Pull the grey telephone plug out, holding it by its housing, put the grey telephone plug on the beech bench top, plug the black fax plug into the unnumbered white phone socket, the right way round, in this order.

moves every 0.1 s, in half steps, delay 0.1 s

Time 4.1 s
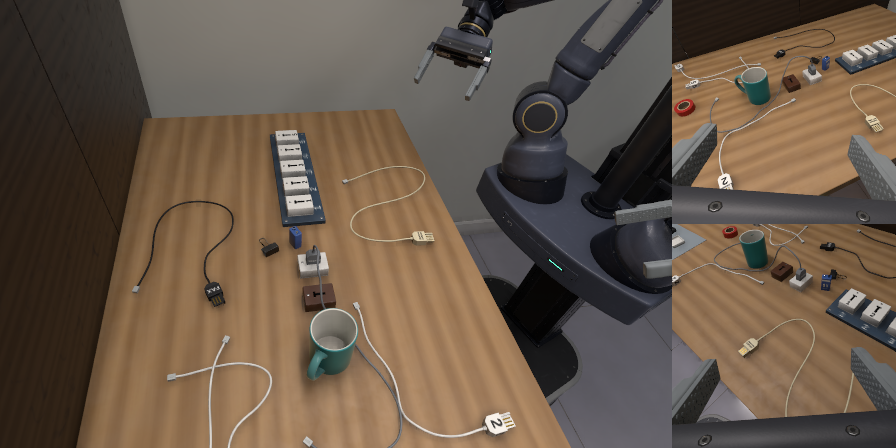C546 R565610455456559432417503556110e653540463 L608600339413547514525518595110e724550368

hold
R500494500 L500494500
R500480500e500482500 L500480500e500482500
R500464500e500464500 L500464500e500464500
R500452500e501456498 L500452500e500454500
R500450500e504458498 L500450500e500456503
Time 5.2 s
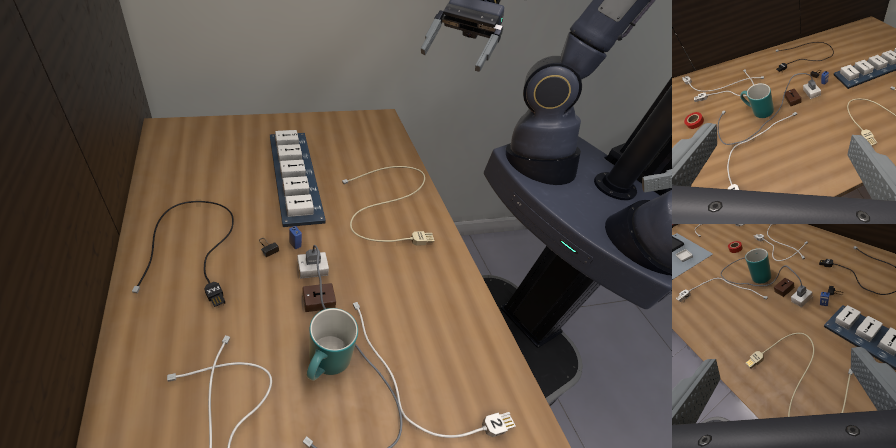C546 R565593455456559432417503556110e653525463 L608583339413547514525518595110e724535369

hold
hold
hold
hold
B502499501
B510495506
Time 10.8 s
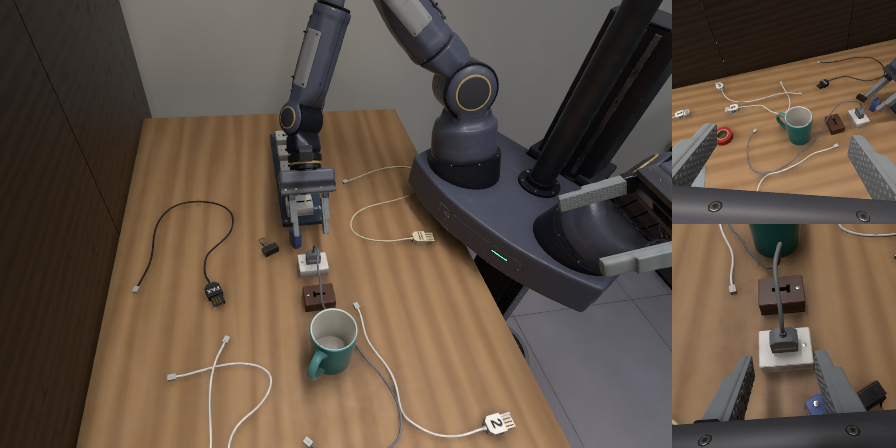C546 R499660387513571430402500481050e510548458 L575583325412547499509518598110e685533373

R508532469
R507526473
R504518481
R503510490e489518505
R504504495e495510506
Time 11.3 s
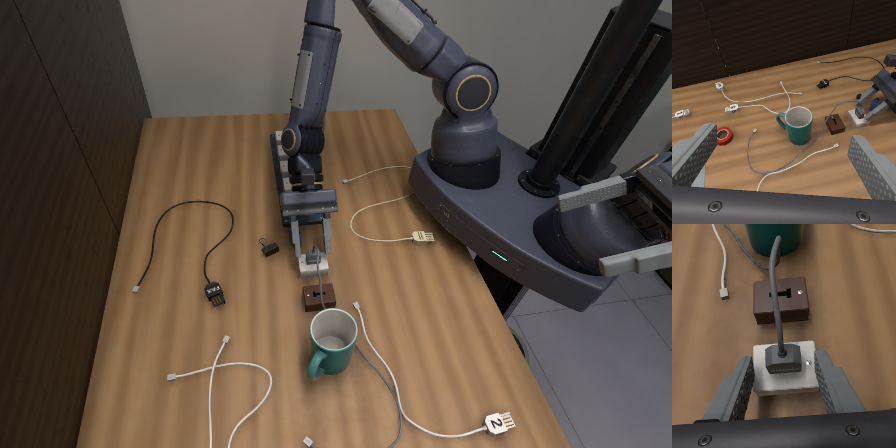C546 R500667380514571430402500481050e504556455 L575583325412547499509518598110e685533373

hold
hold
R502500501499500502460
R502500501499500502460
R502500501500500500460
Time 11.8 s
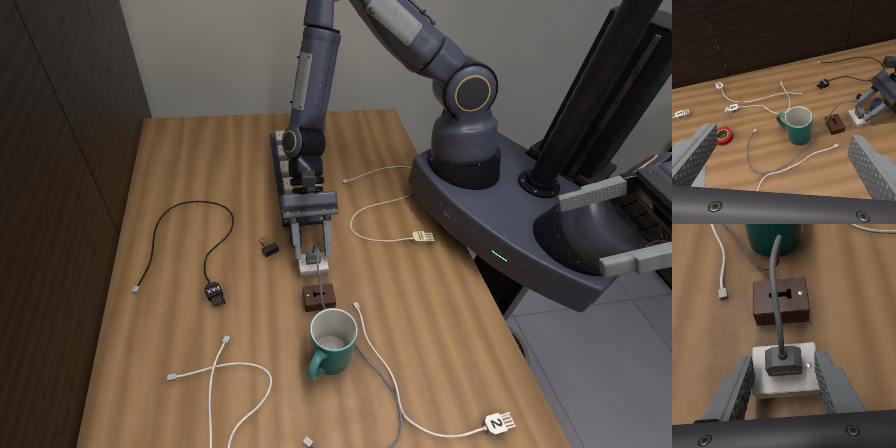C546 R500668380513570430402500481050e503557457 L575583325412547499509518598110e685533374

hold
hold
R500498500500500500463
hold
hold
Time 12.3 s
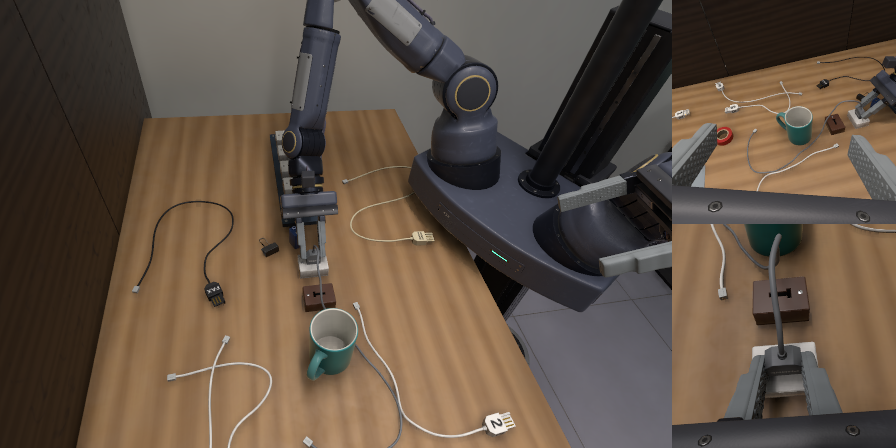C546 R500668380513571430402500481028e503557456 L575583325412547499509518598110e685533374

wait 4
R502494501
R502488501
R502476501
R502466501
R502462501
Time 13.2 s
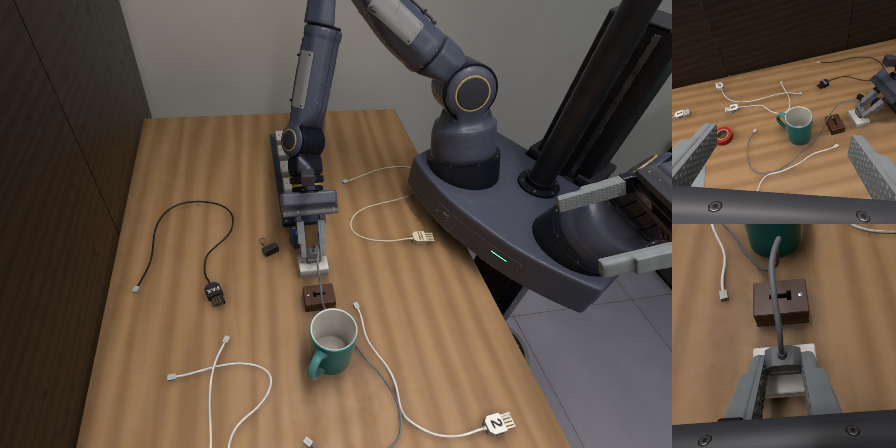C546 R500666380513571431402501481028e504556456 L575583325412547499509518598110e685533374

R502468501
R502478501
R502484501
hold
hold
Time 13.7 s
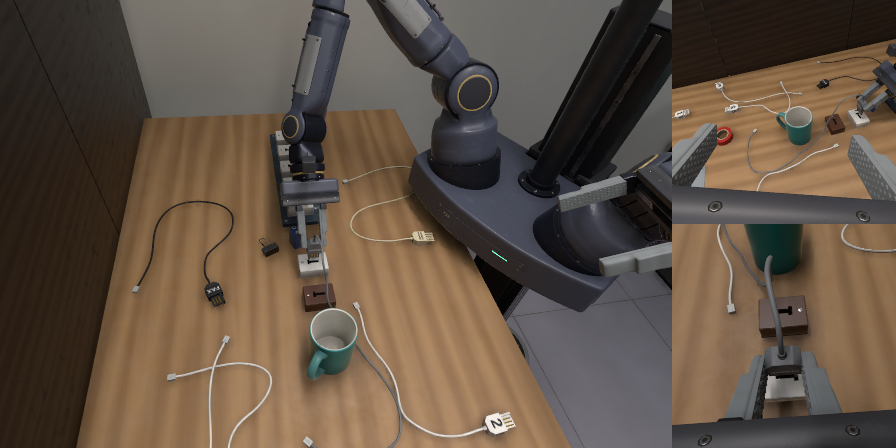C546 R500659380513570430402500481028e508549455 L575583325412547499509518598110e685533373

hold
R503498500503500502500
R507496500509500504500
R512494501518498506500
R517494500524498508500
R522492501529498511500
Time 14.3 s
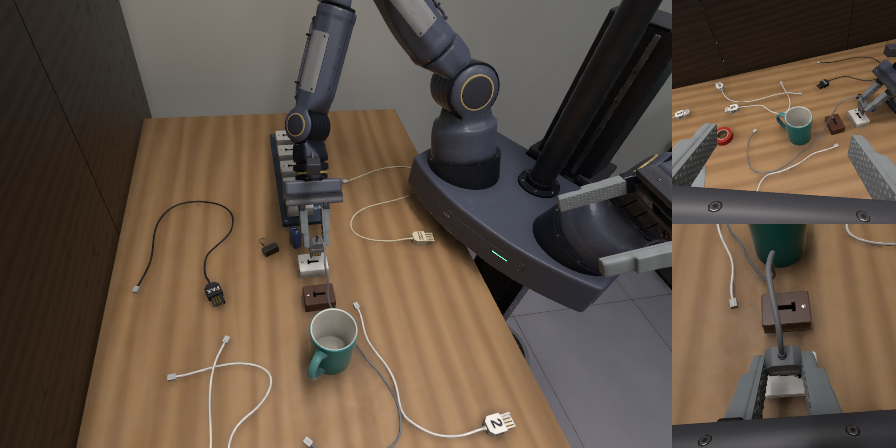C546 R502658380512577437402499481028e511546452 L575583325412547499509518598110e685533374

R523492502533500512500
R523494502535500513500
R523498502536498511500
R525500503536498511500
R525502503536498511500
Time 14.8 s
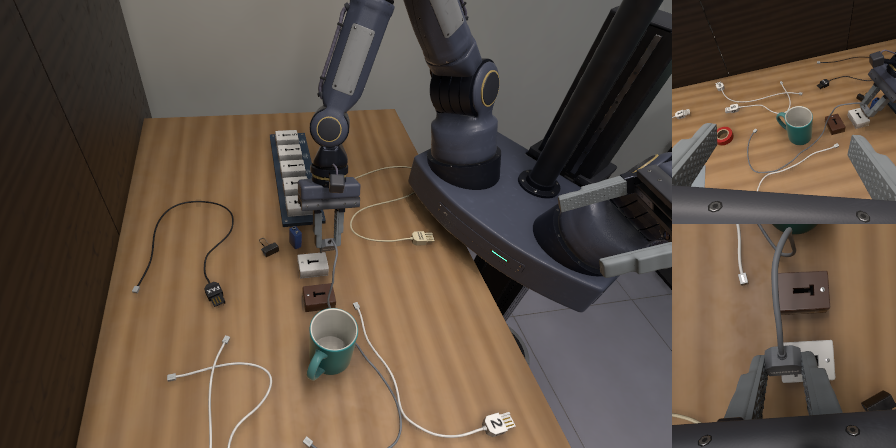C546 R508657380503593464402495478028e526534432 L575583325412547499508518598110e685533374

R524504505536498511500
R522504504536498511500
R523506502536498511500
R523506502537498510500
R524508505537498510500
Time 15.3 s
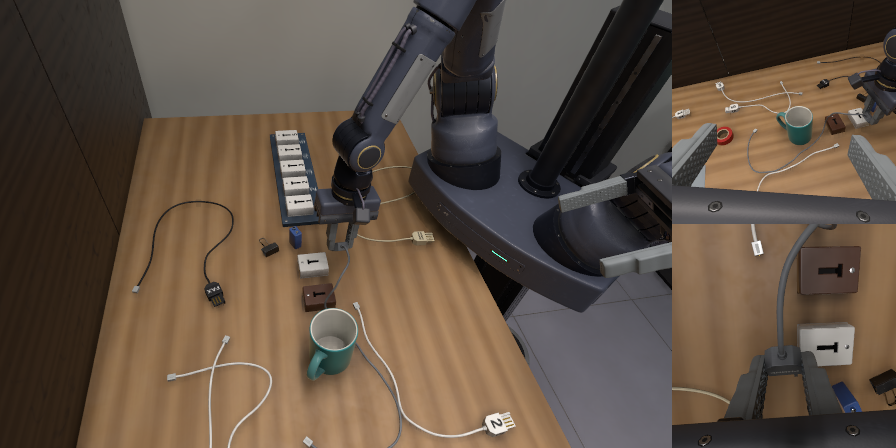C546 R514659381494600496403493475028e549532405 L575583325412547499509518598110e685533374

R524508505537496510500
R524510505537496510500
R522512504536498509500
R524514505536498509500
R524514505536498509500
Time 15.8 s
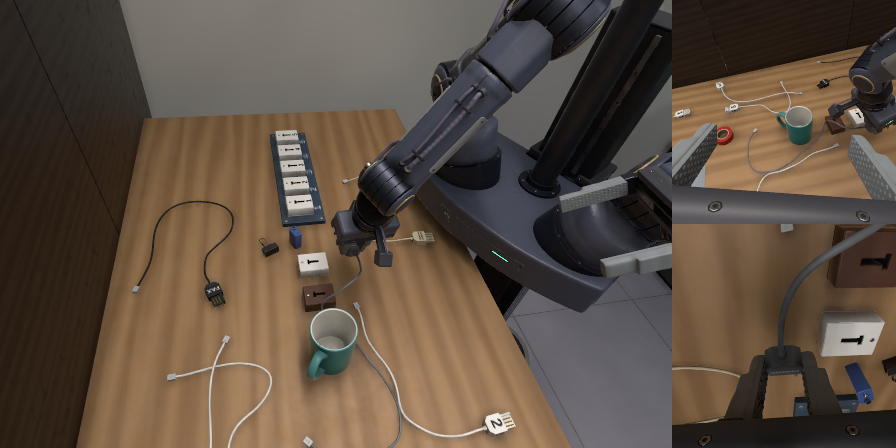C546 R520661381485595529405494470028e572543384 L575583325412547499509518598110e685533374

R524516505539498508500
R522520504537498507500
R522524504533500506500
R520526502531500505500
R515526503525500503500
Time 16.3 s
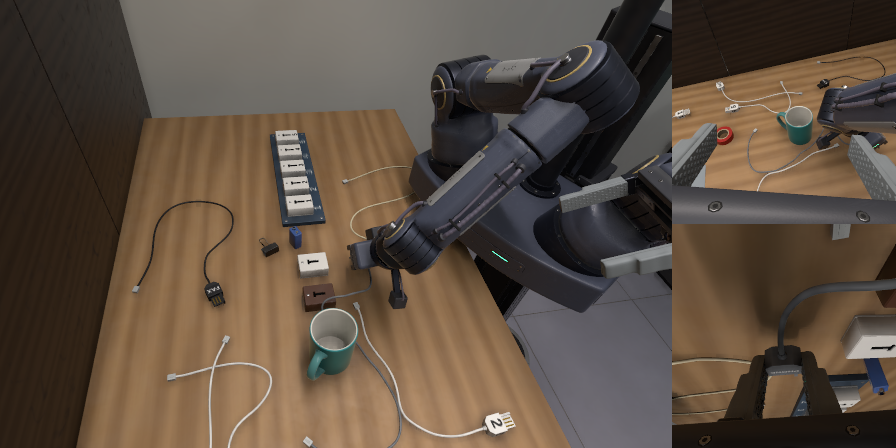C546 R526667382479579558405498468028e586562371 L575583325412547499509518598110e685533374

R512528504518498503500
R508526503509500501500
R503522502504500501500
R500516503
R499510502500500500522
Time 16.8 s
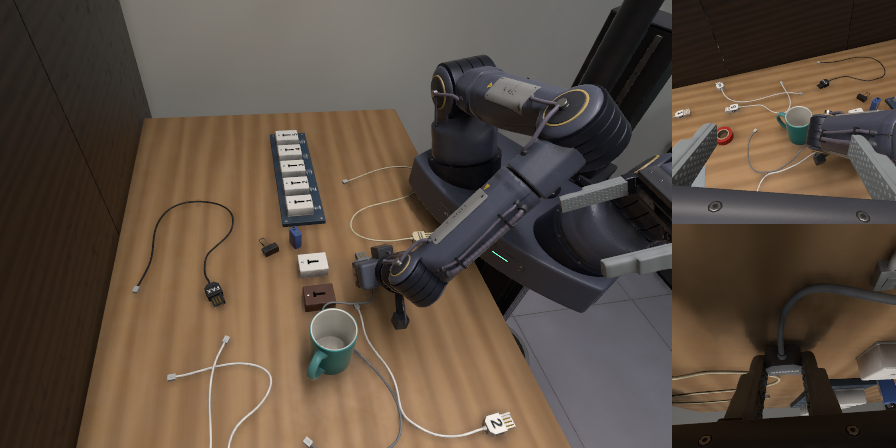C546 R528673382477570567405500467028e589574366 L575583325412547499509518598110e685533374

hold
hold
R500500503
hold
hold
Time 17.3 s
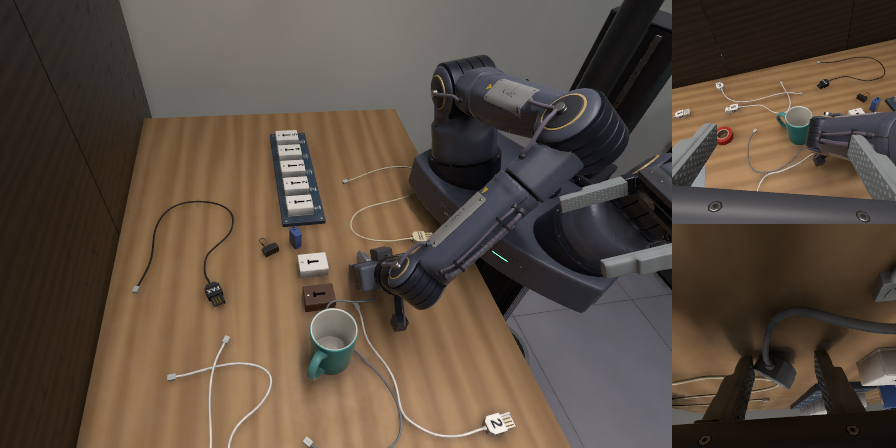C546 R528674382477570567405500467050e588575366 L575583325412547499509518598110e685533373

hold
hold
hold
hold
R499500504
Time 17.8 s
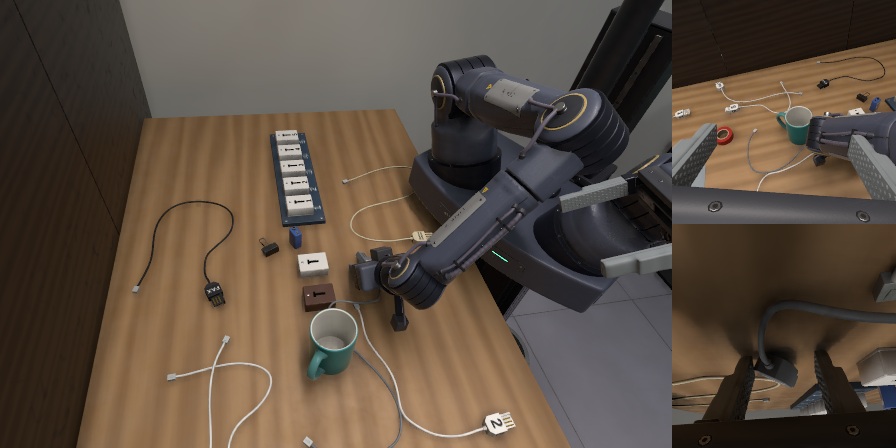C546 R528674382477570567405500467050e588575366 L575583325412547499509518598110e685533373

hold
hold
hold
R502494497
R503486490
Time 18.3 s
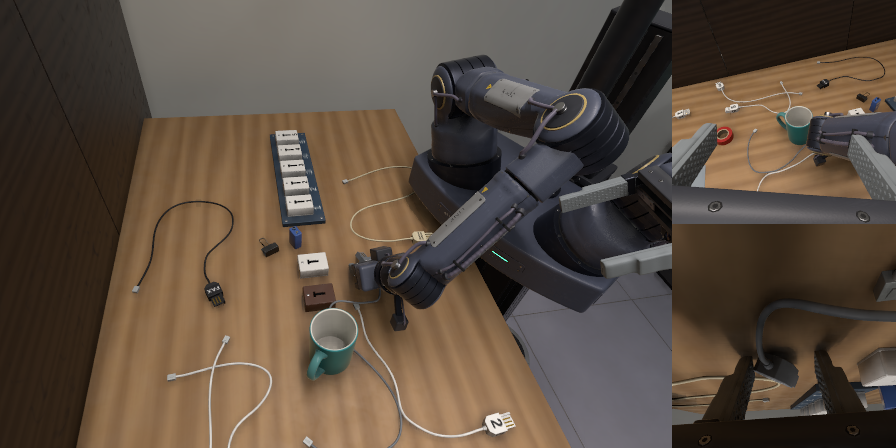C546 R528674382477570567405500467050e588575366 L575583325412547499509518598110e685533373

R503476482498500499500
R499468477495500496500
R486462478487500493500
R471458482483498490500
R454458489476498485500
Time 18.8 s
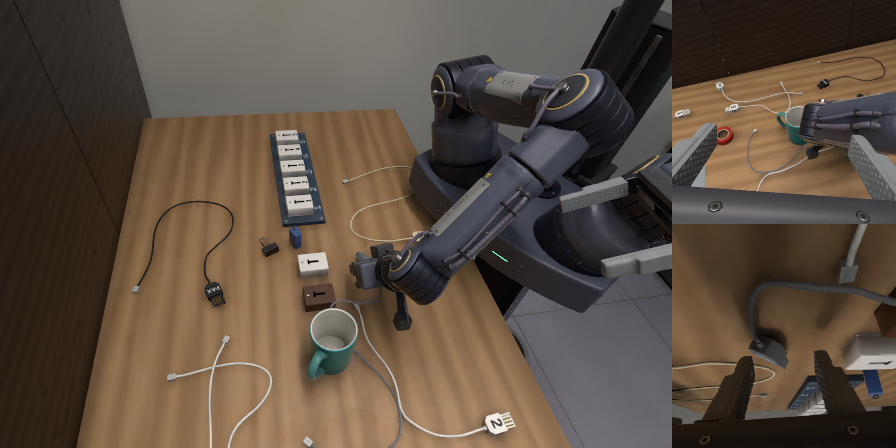C546 R526667376479575563406501467050e587569368 L575583325412547499509518598110e685533373

R443464493471498482500
R435470498470498481500
R435474498470498481500
R435478498467498481500
R435482498466498483500
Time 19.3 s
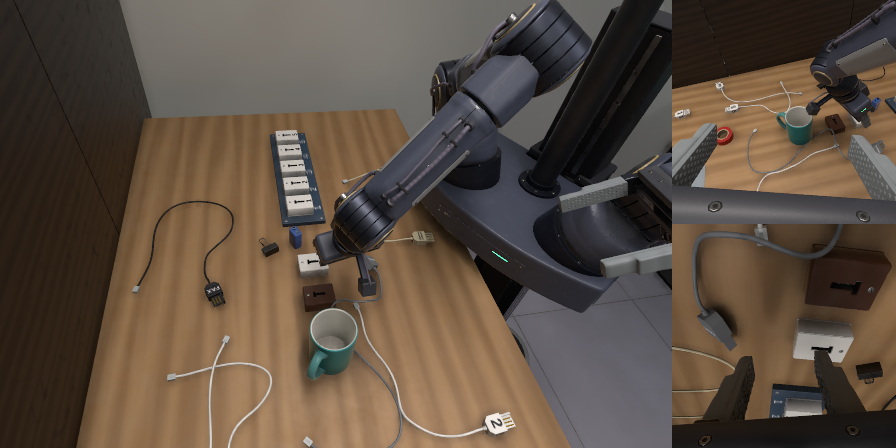C546 R511658374493591540407509464050e568553376 L575583325412547499509518598110e685533373

R435486498466498483500
R438490497467496481500
R435492498466496483500
R434494496466498483500
R434496496465498484500
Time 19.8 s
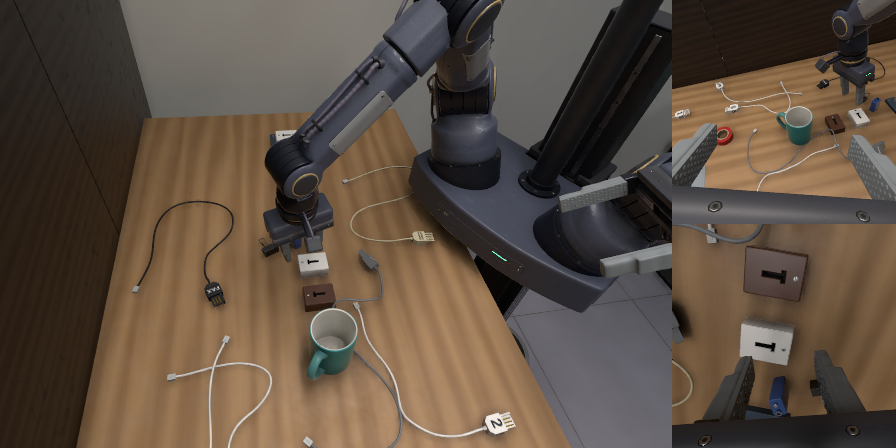C546 R493656373508599510410512458050e543545391 L575583325412547499509518598110e685533373

R435498498465498484500
R436498496466496485500
R436500496466496485500
R436504496463498486500
R435508498463498486500
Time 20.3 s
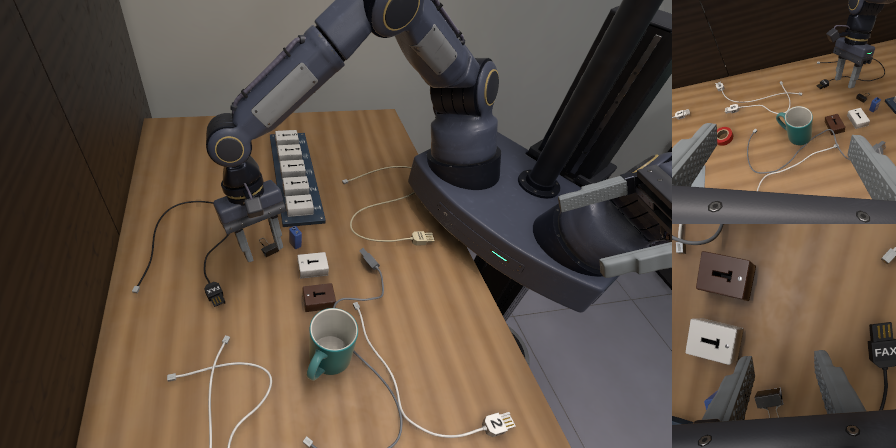C546 R475656372523595480413510452050e520549406 L575583325412547499509518598110e685533374

R435512498465498487500
R436516496465498487500
R436522496465498487500
R438524497465500487500
R445524497468500489500
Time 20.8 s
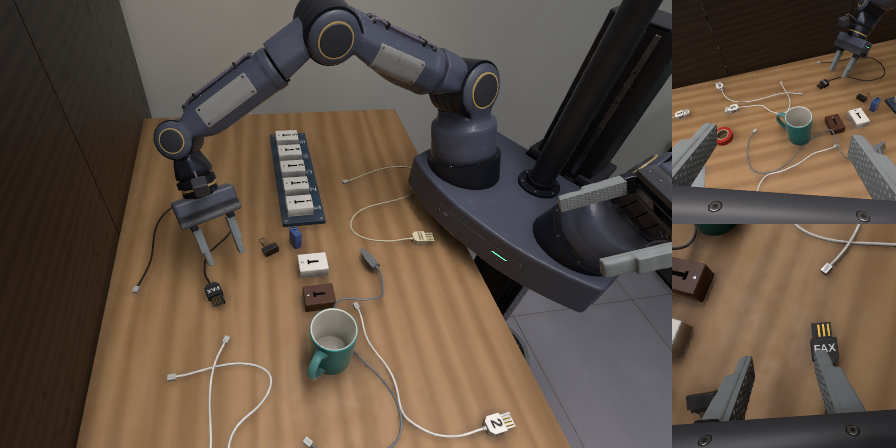C546 R458660371535580452415505448050e501567418 L575583325412547499509518598110e685533374

R452522498471500492500
R467518498479500495500
R480510500487500498500
R491504499
hold
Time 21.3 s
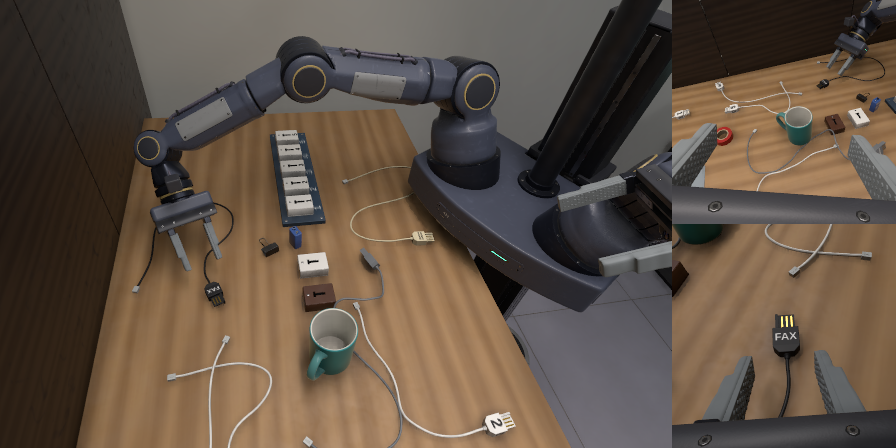C546 R448665370539567437415500447050e492589425 L575583325412547499509518598110e685533374

hold
hold
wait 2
R503496500
hold
R503498500
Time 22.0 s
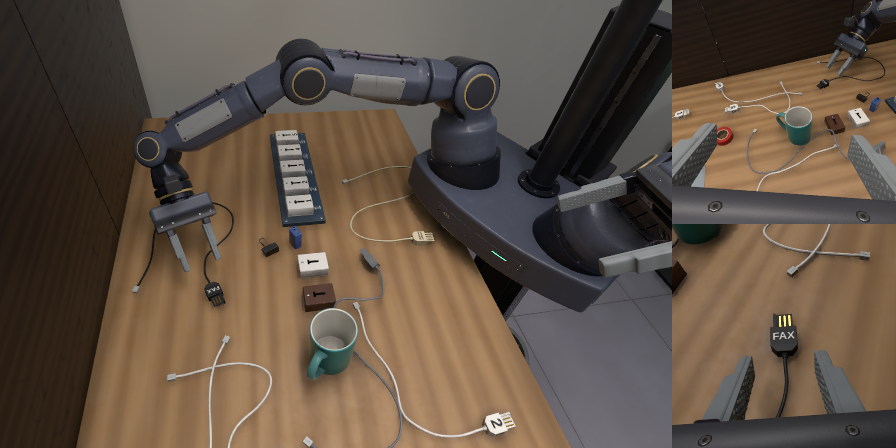C546 R447665370539567437415500447050e492590425 L575583325412547499509518598110e685533374

hold
hold
R506504495
R512512487
R516520477498502499500
R519528470
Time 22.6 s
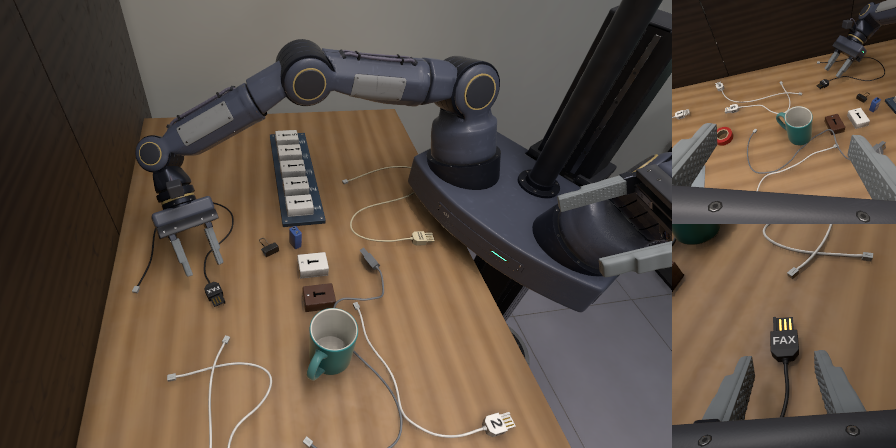C546 R449667368539567437415500447050e492590424 L575583325412547499509518598110e685533374

R519530470
R519526474
R513516482
R510510490
hold
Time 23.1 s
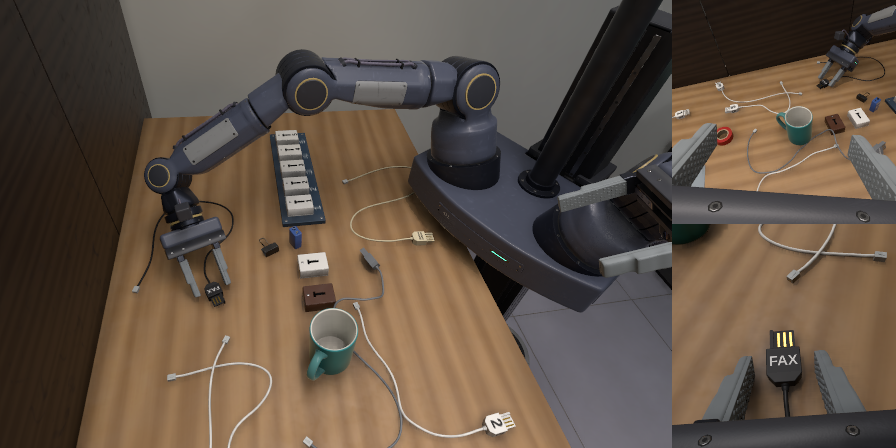C546 R453674361539567436415500448050e493593421 L575583325412547499509518598110e685533374

R503500500
hold
R502498501502500501460
R502498501502500501460
R502498501500500500460
hold
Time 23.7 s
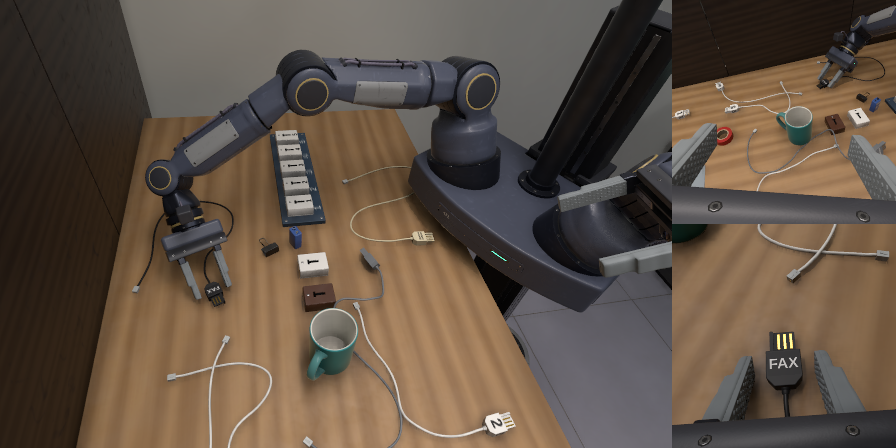C546 R453674361539567437415500448050e493593420 L575583325412547499509518598110e685533374

hold
R502498501500500500463
hold
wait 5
R503488500
R503476500
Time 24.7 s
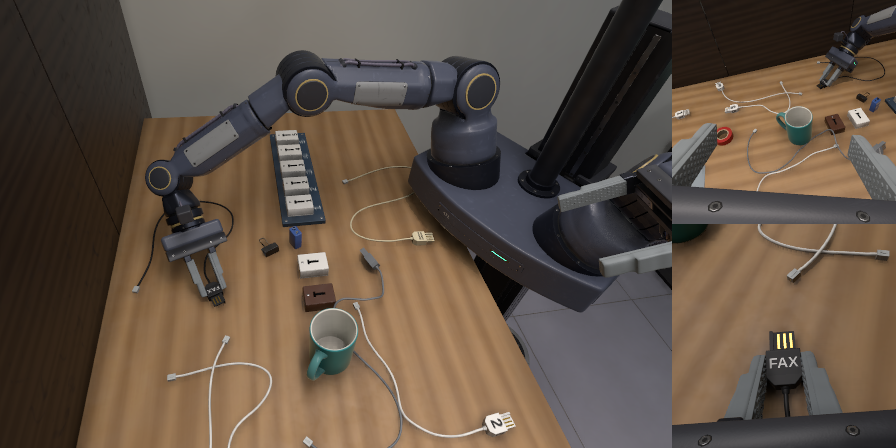C546 R453674361539567437415500448028e493593420 L575583325412547499509518598110e685533374

R502464501
R502460501
R503464500
R501470498
R502482501
